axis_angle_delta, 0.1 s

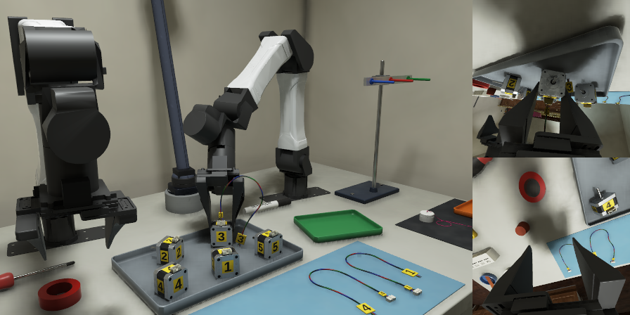R 397 -293 128, 0 -2 -100, 2 100 -2, 75. L 245 -10 42, 56 -29 -78, 47 88 1, 42. Camera 939 -328 366, -87 44 -23, 45 89 -1

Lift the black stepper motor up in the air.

right position: -0.6 1.5 0.6; rotation: 0.55 -0.37 0.75 5.2
left position: 0.0 0.1 2.2; rotation: -0.61 0.19 -0.77 1.7; gripper: 3.2
